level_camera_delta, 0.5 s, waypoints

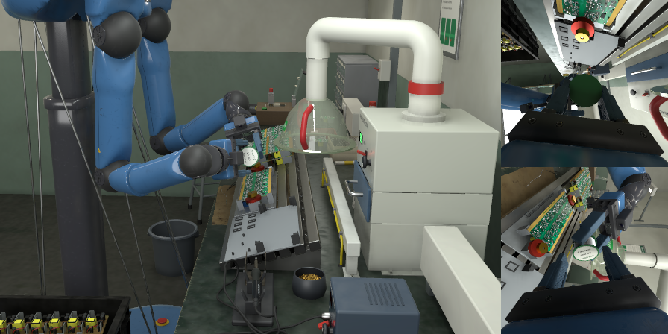R -19 406 1483, 46 19 86, -9 -96 26, 66. L -4 411 1523, 17 48 -86, 96 -28 3, 52. Base. Camera 608, 0 28 96, 100 0 0

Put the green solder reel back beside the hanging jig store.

R514506527501499500500 L500500500500500500478 B500500500
